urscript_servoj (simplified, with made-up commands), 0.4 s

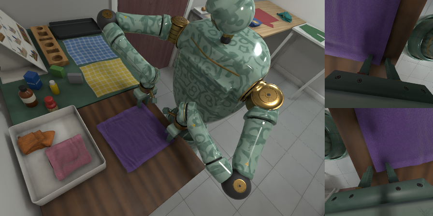R joints 105 36 -117 138 -134 87 -11, 326 -143 15, 0 -3 -100, 100 0 0, 36. L joints 72 32 -86 137 104 -124 56, 319 93 14, 4 -1 -100, -100 -2 -4, 36. Torso joints 229. Base. Camera 714 263 716, -51 -37 -78, -76 62 21
right: servoj([1.8353, 0.6321, -2.0497, 2.4167, -2.3440, 1.5212, -0.1857])
right: rq_move(171)
left: servoj([1.2583, 0.5516, -1.4969, 2.3874, 1.8147, -2.1718, 0.9718])
left: rq_move(171)
set_torso([0.229])
set_base([0.000, 0.000, 0.0000])

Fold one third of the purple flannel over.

right: servoj([1.8305, 0.6310, -2.0547, 2.4134, -2.3551, 1.5178, -0.1823])
right: rq_move(255)
left: servoj([1.2468, 0.5529, -1.4901, 2.3793, 1.8116, -2.1723, 0.9603])
left: rq_move(255)
set_base([0.000, 0.000, -0.0001])
